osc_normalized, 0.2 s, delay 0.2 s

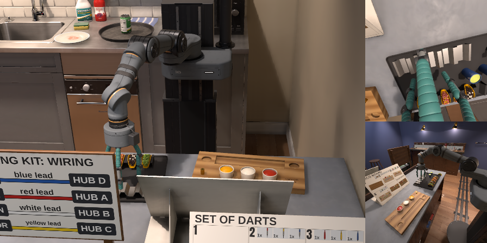R 724 -158 943, 9 1 -100, 53 -85 4, 96. Base. Camera 2099 204 1917, -87 -10 -48, -10 100 -3

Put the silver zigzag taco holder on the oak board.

[0.000, 0.000, -0.080, 0.000, 0.000, 0.000, -0.50, 0.000, 0.000, 0.000]
